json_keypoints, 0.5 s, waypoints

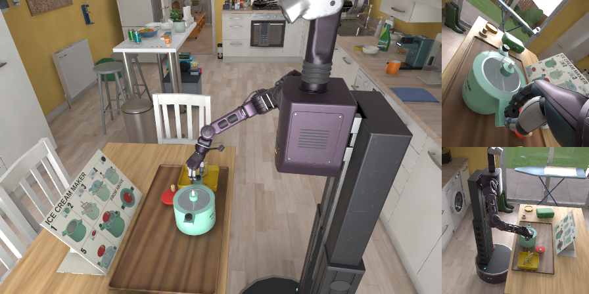R 429 -252 154, 0 -1 -100, 50 87 -1, 20, tips 12 23 104, 21 56 105, 5 55 106, -8 34 51, -18 33 46. Base. Camera 164 676 956, 14 -82 -56, -99 -16 -2
{"arm": {"points": [429.7, -250.5, 273.8, 419.6, -269.3, 154.0, 439.4, -234.6, 153.5], "thumb": [12.3, 23.0, 104.2], "index": [20.6, 55.8, 105.2], "middle": [5.3, 55.3, 105.6], "ring": [-8.2, 33.8, 50.8], "little": [-18.0, 33.2, 45.7]}, "base": [0.0, 0.0, 0.000]}

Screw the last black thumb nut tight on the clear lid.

{"arm": {"points": [429.4, -249.1, 273.2, 416.3, -252.1, 153.3, 441.3, -248.0, 153.2], "thumb": [13.6, 37.0, 99.8], "index": [18.5, 47.6, 103.2], "middle": [5.3, 46.2, 102.5], "ring": [-8.1, 34.8, 47.7], "little": [-16.9, 34.2, 44.1]}, "base": [0.1, 0.0, 0.000]}
